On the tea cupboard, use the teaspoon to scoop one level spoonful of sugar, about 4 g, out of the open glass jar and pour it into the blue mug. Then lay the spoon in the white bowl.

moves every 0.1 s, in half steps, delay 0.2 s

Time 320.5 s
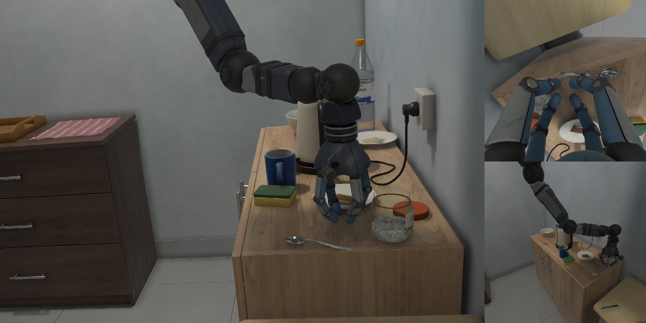C518 R541601471500600500464500593024t500480647i520500646m500520646r480500646e498534522

R502550499
R500540500498498501500
R500528500
R500522500
R500516500
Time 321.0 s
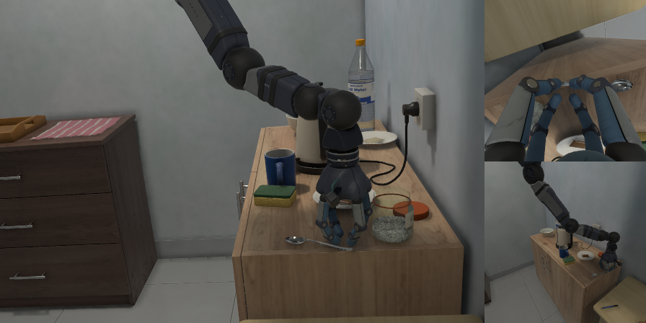C518 R541613471499600500462500592024t500480647i520500646m500520646r480500646e500532521

R500508500
hold
hold
hold
Rt500502500i499500500m500499500r501500500
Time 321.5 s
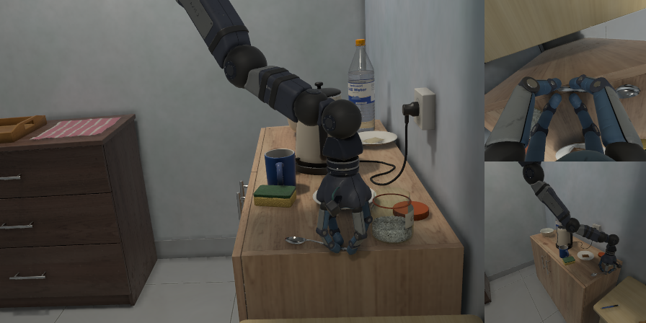C518 R541615471500600500462500592024t500480647i520500646m500520646r480500646e501531520

Rt500505500i496500500m500496500r504500500
Rt500505500
Rt500505500i495500500m500495500r505500500
Rt500505500i495500500m500495500r505500500
Rt500505500i495500500m500495500r505500500
Rt500505500i495500500m500495500r505500500
Rt500505500i495500500m500495500r505500500
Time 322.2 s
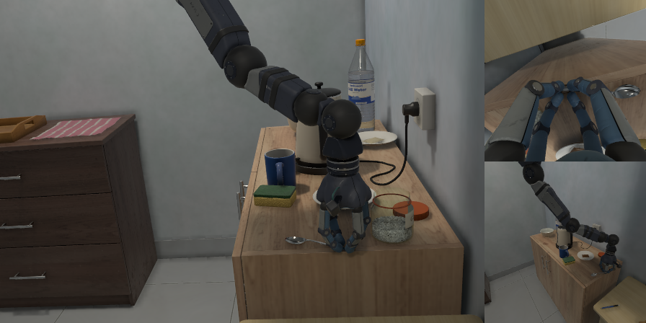C518 R541615471500600500462500592008t500489647i513500647m500513647r487500647e501531520

Rt500505500i495500500m500495500r505500500
Rt500505500i494500500m500494500r506500500
Ri493500499m500494499r507500499
Rt500505497i493500496m500493496r507499496
Rt500511493i485500490m500484490r515499490
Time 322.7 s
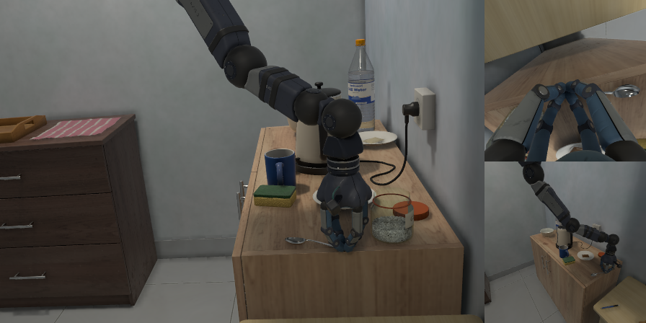C518 R542614471500600500462500592002t500492649i510500649m500510649r490501649e501531520

Rt500517489i477500484m500476484r523499484
Rt500518488i475500483m501475483r525499483
hold
hold
R500496500i476500484
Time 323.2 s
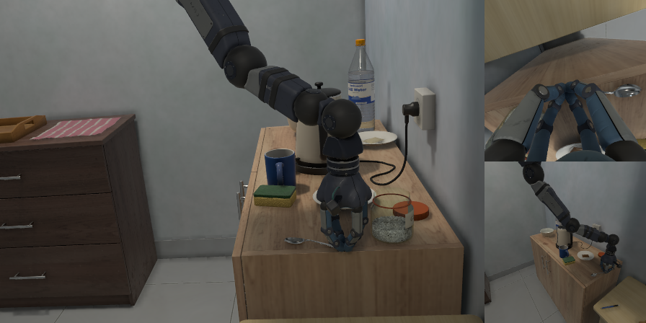C518 R541615471500600500462500592001t500493647i509500647m499509647r490501647e501531520

R500490500
R500484500
R500482500
R500482500
R500486500
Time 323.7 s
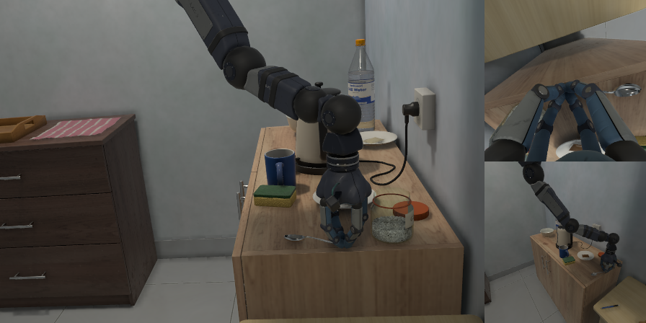C518 R541611471500600500462500592001t500493647i509500647m499509647r490501647e500532521

hold
R500498500
hold
hold
R500492500
R502484499
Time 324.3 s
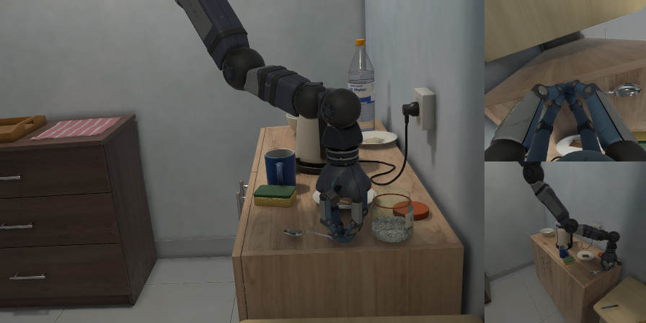C518 R541610471500600500462500592001t500493647i509500647m499509647r490501647e500532522

R511476493495506495500
R521470484492514492500
R530462481486518487500
R537454477483522484500
R537454482483526484500
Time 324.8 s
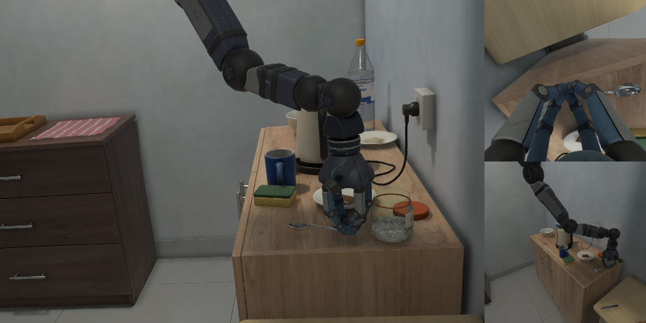C518 R546602468505600493470508595001t500493647i509500647m499509647r490501647e499534524

R537452482483526482500
R534452487484526479500
R528454490484526479500
R527454493486526479500
R527454499486526479500
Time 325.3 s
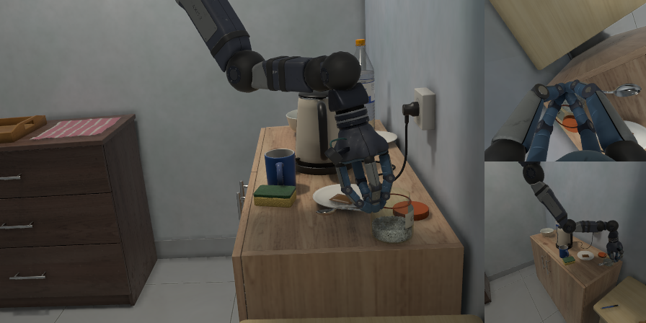C518 R556588464520594473499527596001t500493647i509500647m499509647r490501647e501535529

R521454501486526479500
R519454503488526478500
R514458507488526478500
R511462510488526478500
R508464514488528478500
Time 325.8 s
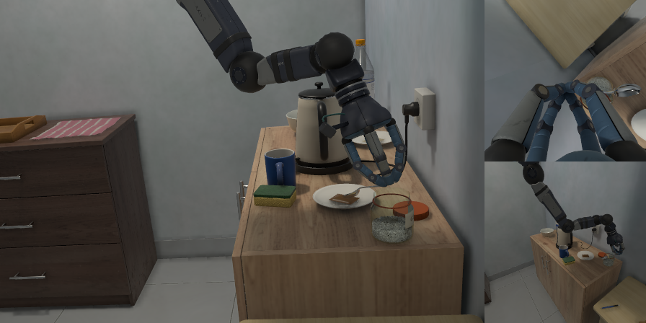C518 R561575464531585456528536589000t500493647i509500647m499509647r490501647e503537535

R506466515487528481500
R506472515481524484500
R508476512476520488500
R517480508471514491500
R529482507467506494500
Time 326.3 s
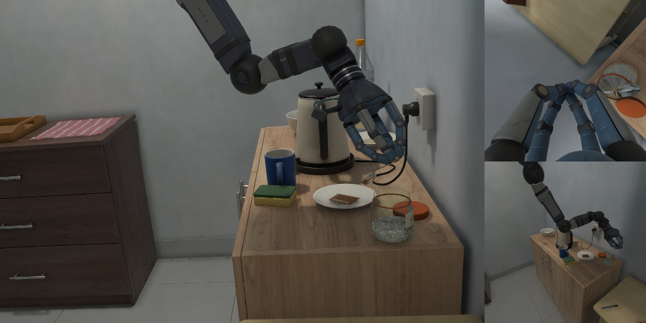C518 R563567467531570436553543573000t500493647i509500647m499509647r490501647e502539543

R533486506472500495500
R531490508478496496500
R524492506485494498500
R514496505491496498500
R506498500
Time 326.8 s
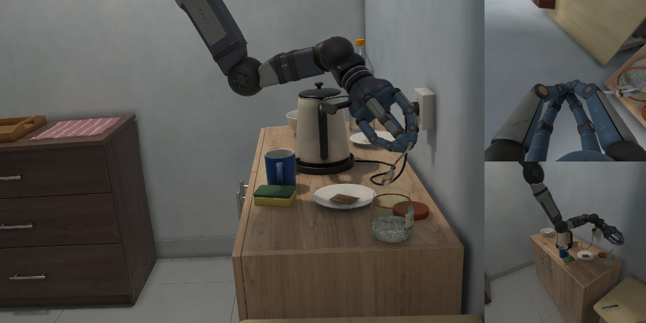C518 R570564468534555424554555564000t500493647i509500647m499509647r491501647e501541549

R502500501498498499500
hold
R500500500
hold
hold
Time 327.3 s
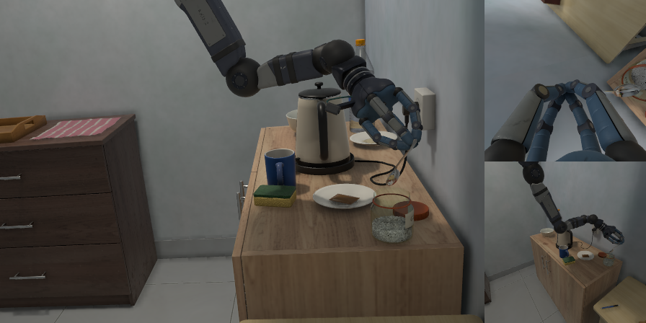C518 R571563468535553423553556563000t500493647i509500647m499509647r491501647e500541549

hold
R499508502498502499500
R498518507493502498500
R497534513487504497500
R496546518482506496500
R497550519480506495500
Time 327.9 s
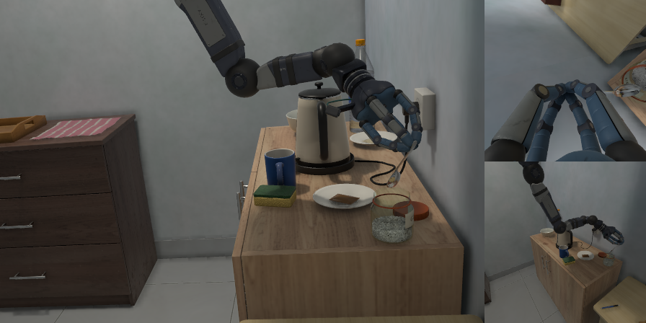C518 R571566469535550421555558561000t500493647i509500647m499509647r491501647e498542551

R496550518478504494500
R498546515479500493500
R495542512482500495500
R496536509486500495500
R498530509
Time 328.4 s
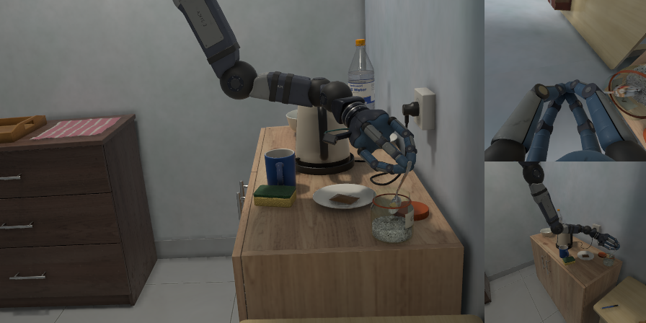C518 R570578473534533412560565547000t500493647i509500647m499509647r491501647e496543554

R497528505500500500500
R498524501507500504500
R501518498521500507500
R501514496529500509500
R501510498534500511500
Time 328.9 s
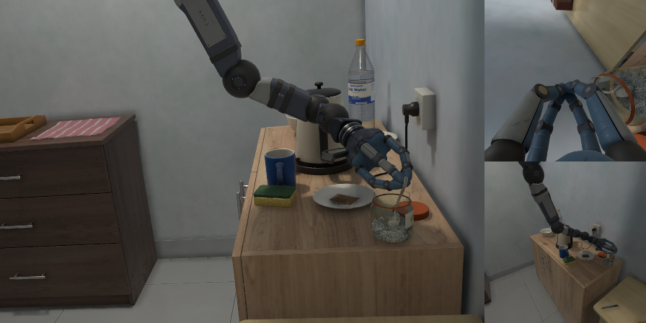C518 R570586475534532412560565547000t500493647i509500647m499509647r490501647e497543554

R501506498534500511500
R506496490534500511500
R507488479534500511500
R511484472534500510500
R511488470534500510500
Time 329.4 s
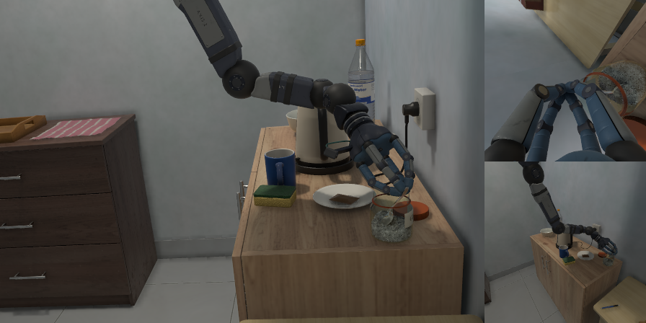C518 R570588473529563428553552566000t500493647i509500647m499509647r491501647e500541549

R509494473534500511500
R509496473532500512500
R507492473525500510500
R507486473518500505500
R509486473521500507500
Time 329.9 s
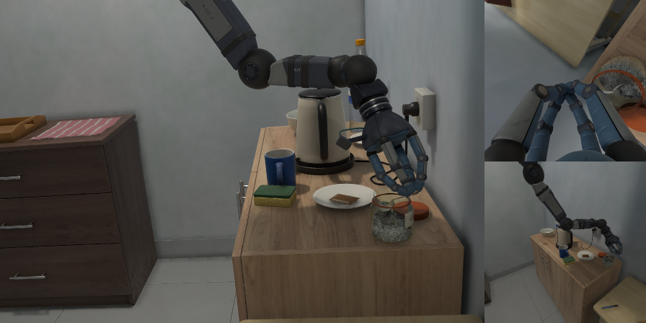C518 R573586466522583449549536579000t500493647i509500647m499509647r491501647e511533537

R513484470525500508500
R514482467529500509500
R507482473532500510500
R505480480525500508500
R503482487516500504500
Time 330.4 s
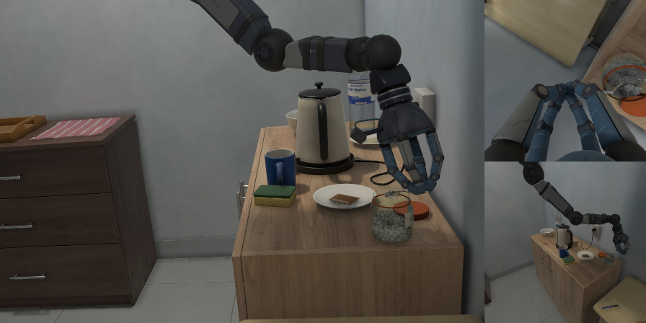C518 R575583459516593467548522585000t500493647i509500647m499509647r491501647e520519523

R501492496507500502500
hold
hold
hold
hold
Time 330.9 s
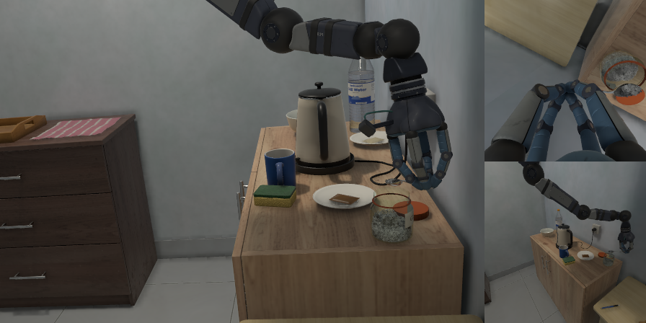C518 R575580457513596476547515587000t500493647i509500647m499509647r491501647e521514518

hold
B499500500
B495497500
B488491500
B480484500
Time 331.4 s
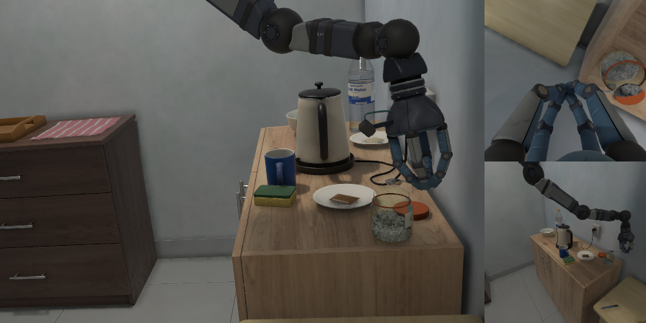C518 R575580458513596476547515587000t500493647i509500647m499509647r491501647e521514519

B472478500
B465472501
B459467501
B453463501
B449461500
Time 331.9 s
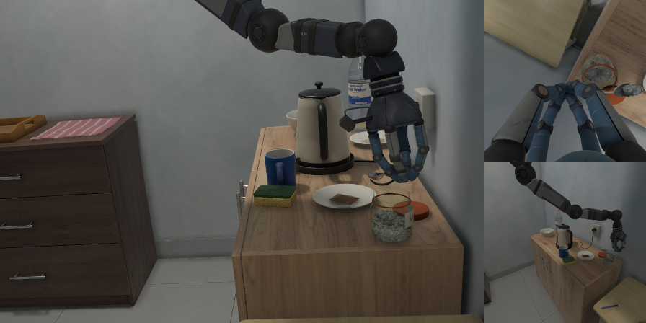C518 R565580475513596476547515587000t500493647i509500647m499509647r491501647e510514536

B447459500
B447458501
B447458501
B448459501
B451461500
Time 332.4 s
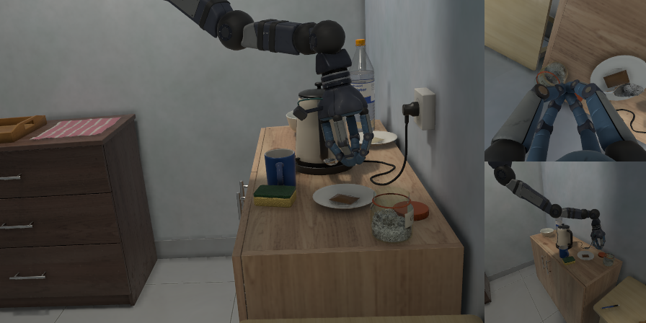C518 R548580503513596476547515587000t500493647i509500647m499509647r491501647e491514567

B456465500
B461469500
B467474501
B474480501
B482486500
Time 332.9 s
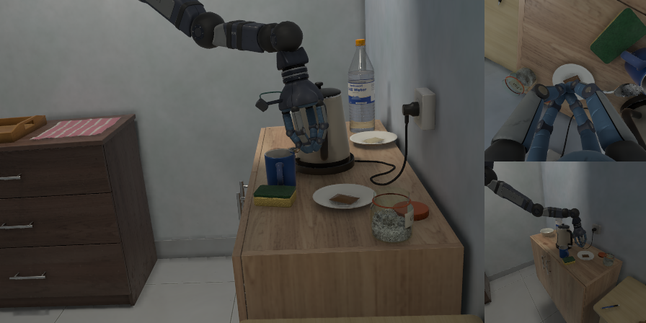C518 R530580531513596476546515587000t500493647i509500647m499509647r491501647e476514591

B491493500
hold
hold
hold
hold
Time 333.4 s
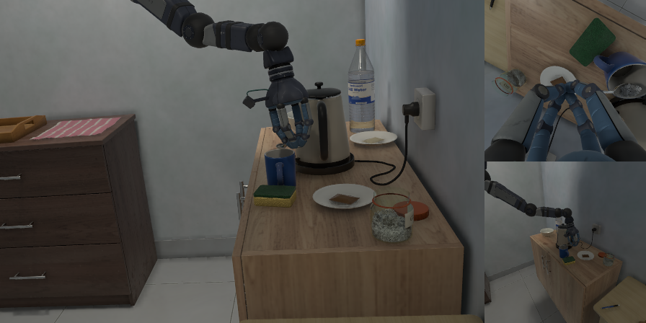C518 R527580536513596476546515587000t500493647i509500647m499509647r491501647e472514597

hold
R499498504493500498500
R496496509486498495500
R493494521479496493500
R492490523470496489500
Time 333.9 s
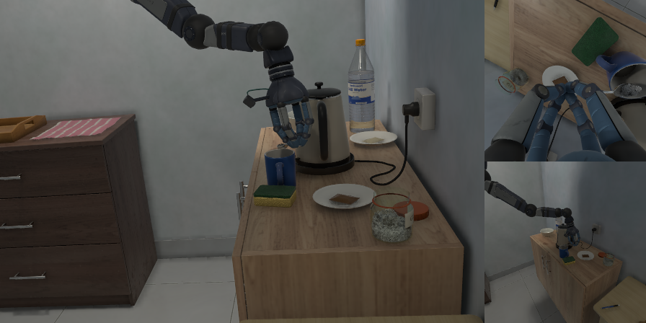C518 R526579537516594470546520587000t500493647i509500647m499509647r491501647e472517600

R493488527466498489500
R492488525466498489500
R494486524466496489500
R490488525466496489500
R492488525465496487500
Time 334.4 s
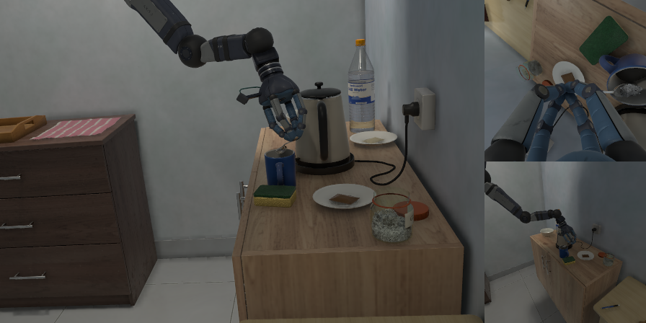C518 R525575543527578444546540579000t500493647i509500647m499509647r491501647e463532615

R492490525465498487500
R491492529465498487500
R491494529465496487500
R489494530467496486500
R489492528469496486500
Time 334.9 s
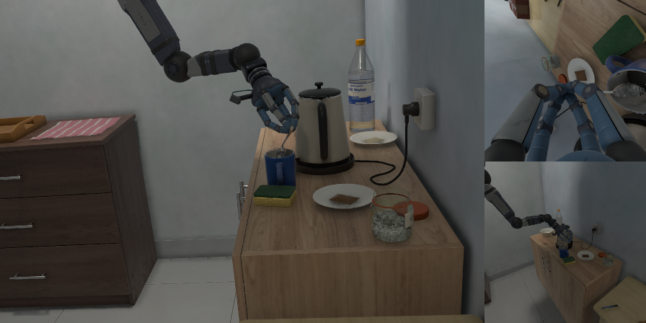C518 R523572550537553424550558565000t500493647i509500647m499509647r491501647e449542628

R492486523474496488500
R495480512483498492500
R502472499495500497500
R503468489505500503500
R504456476514502507500
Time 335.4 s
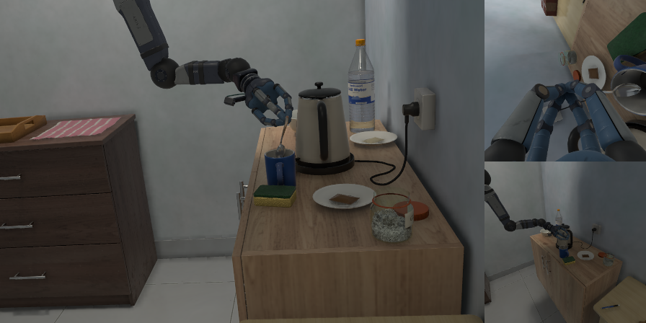C518 R522566553542539418553563557000t500493647i509500647m499509647r491501647e441545632

R500450471521504509500
R488448480516502506500
R471458493509500504500
R467472501
R482482501
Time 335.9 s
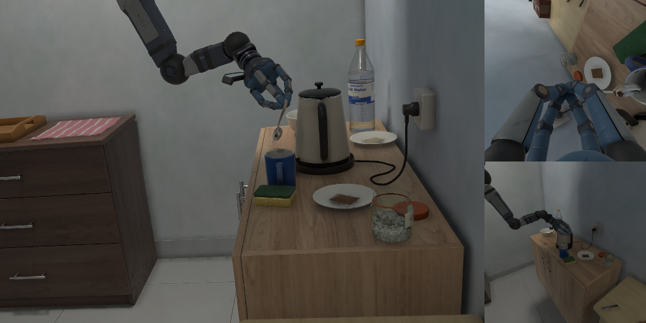C518 R519556549538550423551558563000t500493647i509500647m499509647r491501647e448542628

R490494503
R496498501
hold
hold
hold
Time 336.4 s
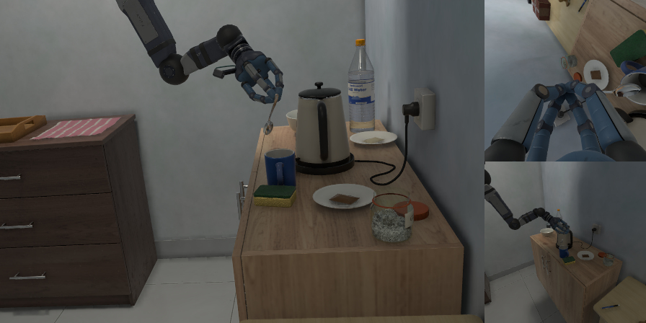C518 R516553549538551423551558563000t500493647i509500647m499509647r491501647e448543628

hold
B498500500
B492501500
B483502500
B473502500
B463502500
B455503499
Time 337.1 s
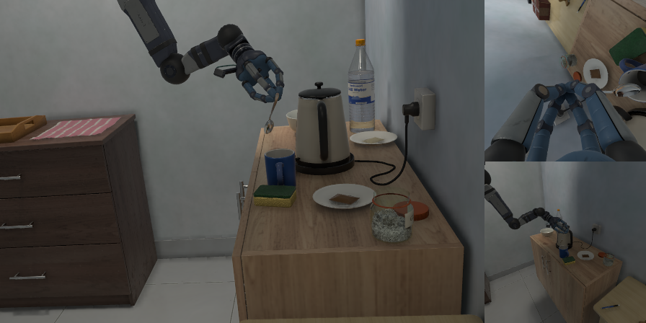C518 R517553554538551423551558563000t500493647i509500647m499509647r491501647e449542635

B448504499
B443504499
B438504500
B434505500
B431505500
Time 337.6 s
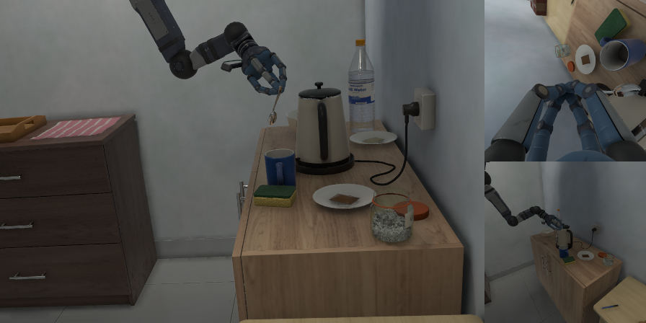C518 R521553580538551423551558563000t500493647i509500647m499509647r491501647e454542663

B430505499
B431505499
B432505499
B435504500
B439504500
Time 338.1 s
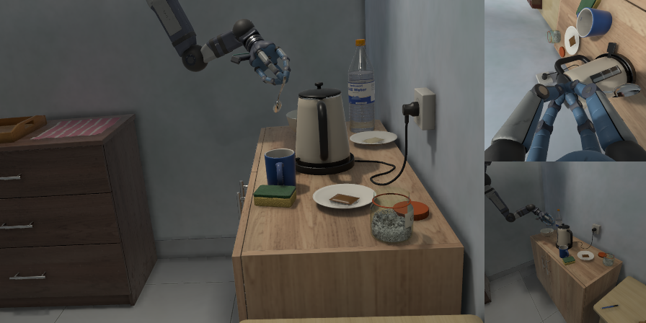C518 R527553616538551423551558563000t500493647i509500647m499509647r491501647e460542700

B444504499
B450504499
B457503500
B466502500
B475502500
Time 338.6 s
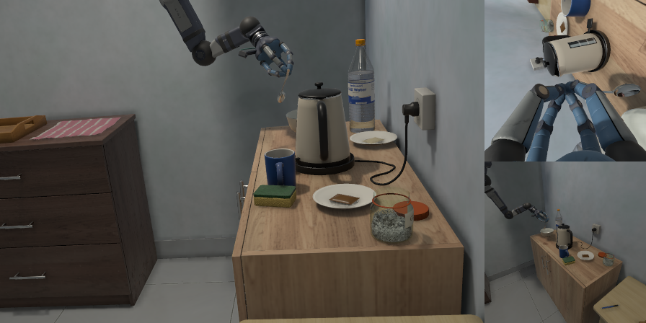C518 R532553647538551423551558563000t500493647i509500647m499509647r491501647e465542728

B484501500
B493501500
R499500498
hold
hold
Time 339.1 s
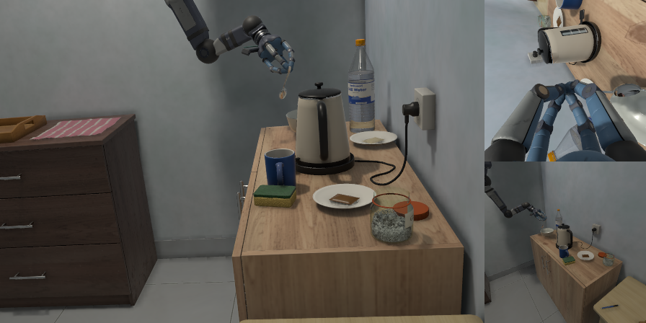C518 R534553656538551422551558563000t500493647i509500647m499509647r491501647e467542736

hold
hold
R505504503502500501500
R510512506504502501500
R522522511509502502500
R529530515512502505500
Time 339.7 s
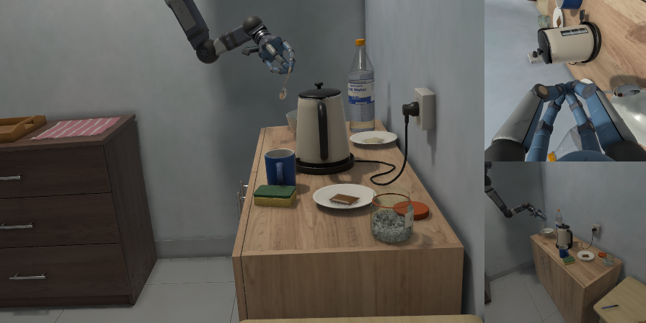C518 R535554656537552423551558564000t500493647i509500647m499509647r491501647e468542736

R543542520517504508500
R550552526521504509500
R555558529523504508500
R555562529525504508500
R558562530525506508500
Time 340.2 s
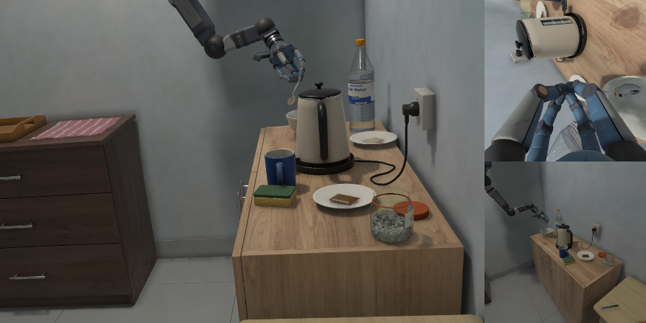C518 R545565662532564430550551570000t500493647i509500647m499509647r491501647e479536735

R555562529525506510500
R539560523525504510500
R523558515525500508500
R509556510522500506500
R502550508521500507500
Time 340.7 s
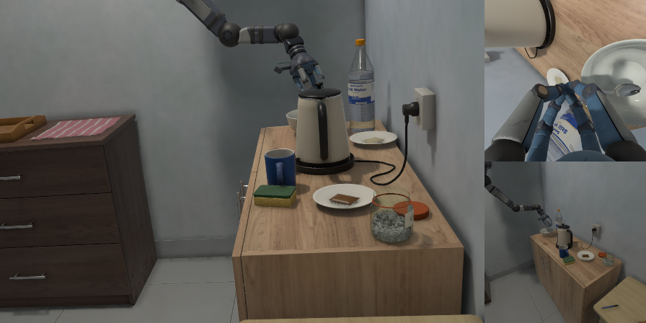C518 R558582669523580445550539577000t500493647i509500647m499509647r491501647e491527732

R497546505520500505500
R497542505518498505500
R499534502516498504500
R501524502513500503500
R498518501509500502500
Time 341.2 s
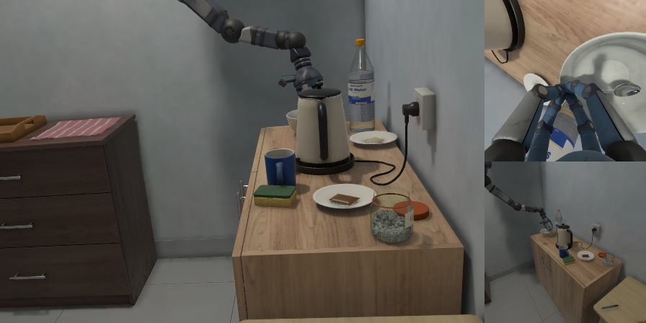C518 R558595671518590460548528583000t500493647i509500647m499509647r491501647e493524726

R501514502507500502500
hold
R499502498
hold
hold
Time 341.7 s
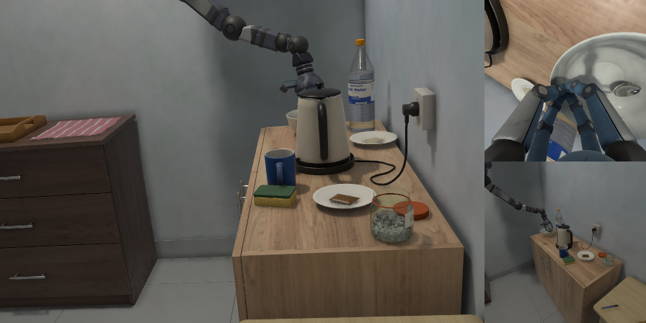C518 R558599672516593466548523585000t500493647i509500647m499509647r491501647e494523724

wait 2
Rt500514491i478500486m501478486r522499486
Rt500505495i489500492m501489492r511499492
Rt500495499i501500498m501501498r499499498
Rt500492500i506500499m501506499r494499499
Ri506501500r493499500
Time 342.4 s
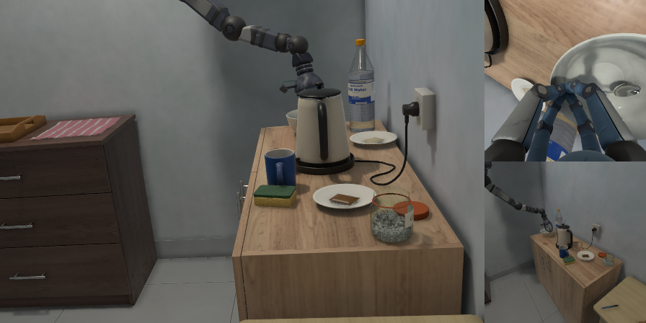C518 R558599672516593466548523585003t500491645i511499646m500510646r490500646e494523724

Rt500495501m500505501r495500501
Rr498500501
hold
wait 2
R501492502t500496500i503500500m500504500r496500500
R499484504t500493500i507500500m500507500r493500500
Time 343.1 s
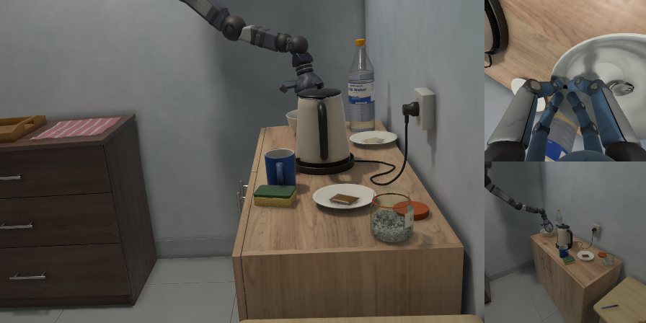C518 R558599672516593466548523585015t500485647i516500646m500515647r484500647e494523724

R497470505t500490500i510500500m500510500r490500500
R496456507t500489500i512500500m500512500r488500500
R496442509t500489500i512500500m500512500r488500500
R495434512t500489500i512500500m500513500r488500500
R495438512t500489500i512500500m500512500r488500500
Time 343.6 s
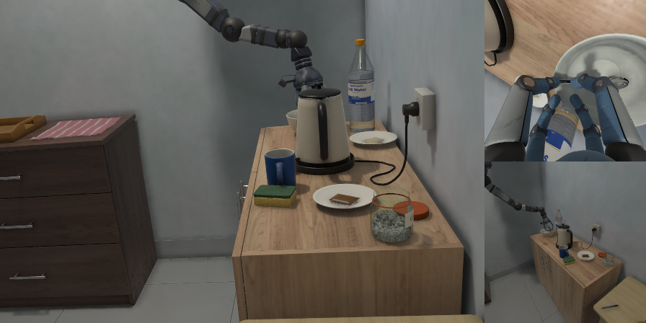C518 R557590673516593466548523585040t500471647i528500646m500528646r472500646e494524726

R497448511t500488500i512500500m500512500r488500500
R498464507t500488500i513500500m500512500r488500500
R499476502t500490500i511500500m500511500r489500500
R499490502
hold
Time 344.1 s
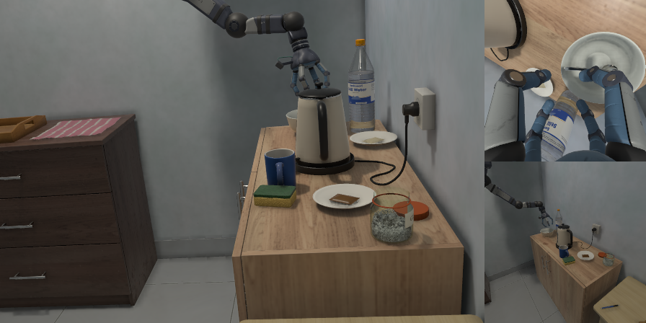C518 R556578675517592466548523585075t500454647i545500646m500545647r455500646e498520728

hold
hold
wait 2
R499500498
hold
R499500498
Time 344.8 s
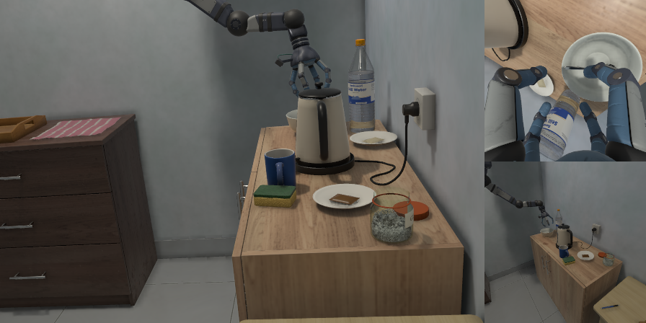C518 R556577676516593466548523585082t500451647i549500646m500549646r451500646e499519728

hold
hold
hold
hold
hold
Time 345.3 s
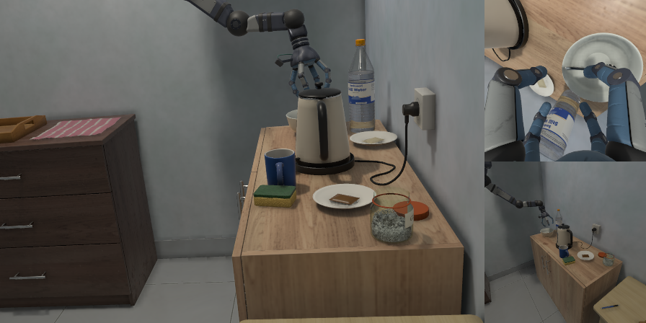C518 R556577675516593466548523585082t500451647i549500646m500549646r451500646e498519728

hold
hold
hold
hold
hold
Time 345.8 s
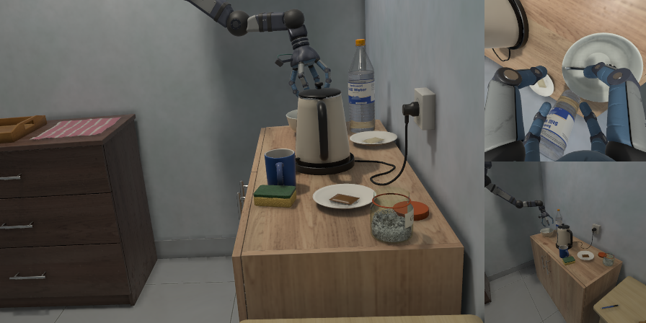C518 R556577675516593466548523585082t500451647i549500646m500549646r451500646e498519728

done
